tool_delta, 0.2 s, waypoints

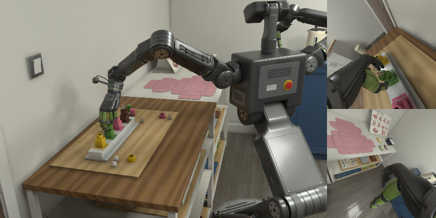R 612 394 1926, 0 100 0, -34 0 94, 96, tips 15 -12 123, 21 106 124, 4 106 125, -13 107 122, -28 104 102. L -258 596 1359, 0 100 1, 28 -1 96, 44, tips 15 -17 124, 23 -76 126, 6 -76 125, -10 -40 66, -22 -40 59. Base. Camera 707, -1 36 93, 100 3 0

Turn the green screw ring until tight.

R500500500 L499500501500499451501t500500500i501499500m500500501r500500500l500500499 B500500500
